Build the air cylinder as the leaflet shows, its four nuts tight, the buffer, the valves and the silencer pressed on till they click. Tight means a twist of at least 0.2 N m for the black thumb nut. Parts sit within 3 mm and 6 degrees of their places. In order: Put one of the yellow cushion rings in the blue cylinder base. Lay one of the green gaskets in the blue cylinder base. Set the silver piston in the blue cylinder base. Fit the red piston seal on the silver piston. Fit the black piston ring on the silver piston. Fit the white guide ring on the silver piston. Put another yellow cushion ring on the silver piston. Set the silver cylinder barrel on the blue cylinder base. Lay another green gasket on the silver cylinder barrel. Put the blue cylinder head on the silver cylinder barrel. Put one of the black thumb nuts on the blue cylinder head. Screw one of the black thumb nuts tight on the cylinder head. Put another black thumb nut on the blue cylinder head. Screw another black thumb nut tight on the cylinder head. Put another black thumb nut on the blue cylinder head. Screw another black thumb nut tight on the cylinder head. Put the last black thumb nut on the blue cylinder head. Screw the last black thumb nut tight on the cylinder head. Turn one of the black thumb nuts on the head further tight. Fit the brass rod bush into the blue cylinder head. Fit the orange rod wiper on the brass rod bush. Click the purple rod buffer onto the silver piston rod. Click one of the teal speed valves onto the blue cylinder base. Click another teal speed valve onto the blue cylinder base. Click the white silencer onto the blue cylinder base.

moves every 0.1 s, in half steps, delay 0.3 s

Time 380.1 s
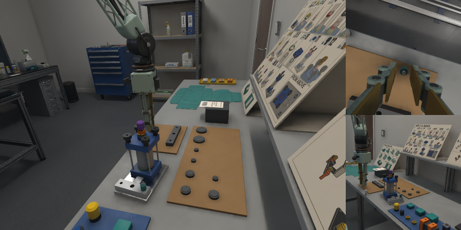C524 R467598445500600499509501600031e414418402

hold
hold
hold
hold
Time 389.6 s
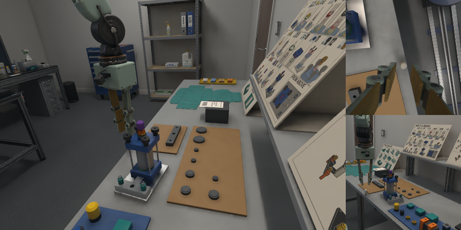C524 R449584413500600500418500558033e400397380

R499564498
R500554500
R500536500
R500514500
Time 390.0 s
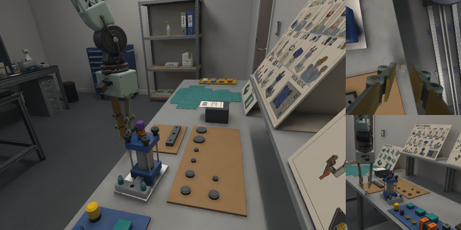C524 R449592414500600500418500558033e405401383

hold
R499500498
R497500499500500500476
R500500500
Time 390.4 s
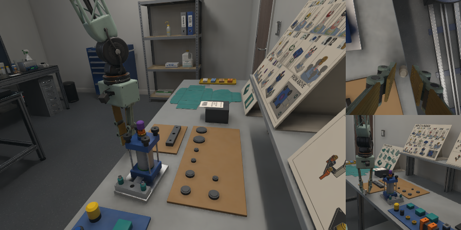C524 R449599414500600500418500558033e410406387

hold
hold
hold
hold
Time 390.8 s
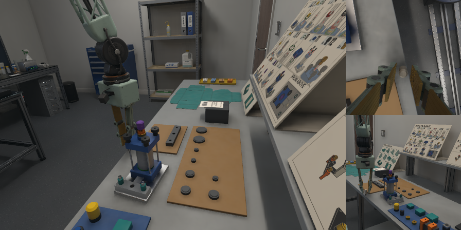C524 R449599414500600500418500558027e410406386

R500498500
R500486500
R500472500
R500468500
R500474500
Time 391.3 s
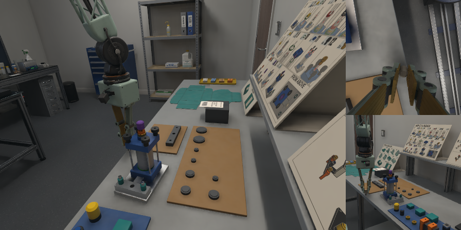C524 R449599413500600500418500558017e410406386

R500484500
hold
hold
hold
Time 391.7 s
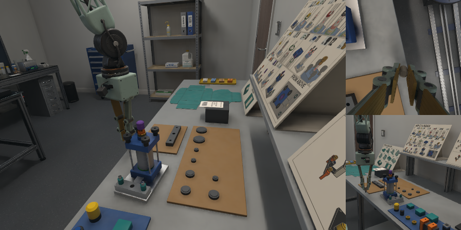C524 R449593413500600500418500558017e406402384

R499482498
R500458496500498500500
R503426481500496500500
R508408468500494500500
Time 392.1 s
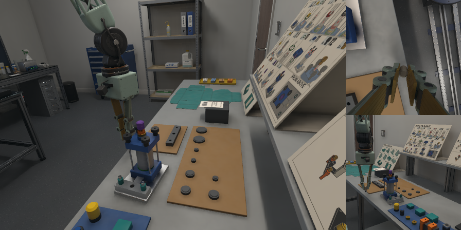C524 R449592413500600500418500558017e406402384

R512396458499494503500
R513396455499494503500
R512396453496494502500
R513398450498494501500
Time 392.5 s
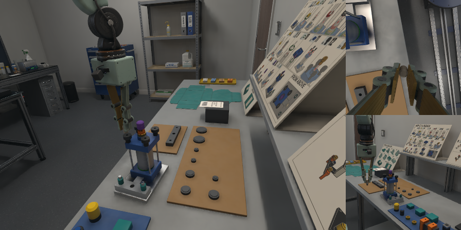C524 R450576409501600501416500555017e398394376

R514402443496494502500
R518414433496494502500
R522434418496494502500
R526458403496492502500
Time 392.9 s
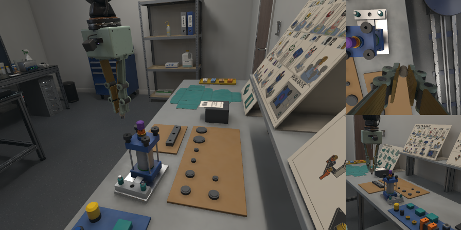C524 R452557400501600502415500552017e385383361

R529486393496492502500
R529512393496494500500
R525544403496494500500
R522570418495494498500
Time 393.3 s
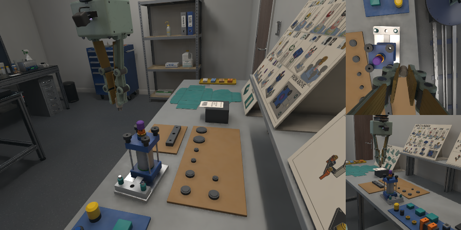C524 R457542381500600502412499547017e377377349

R516592438495494498500
R511606456495494498500
R507614473497494497500
R504614480497494497500
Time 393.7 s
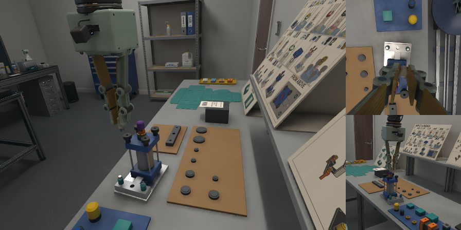C524 R462552362499600502410498543017e384379342

R503606488498494496500
R501596493498494496500
R501572497
R500544500499498498500
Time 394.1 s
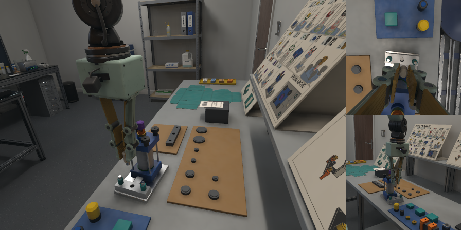C524 R463575357499600501408498539017e402388343

R498518501
R500508500
R500502500
hold
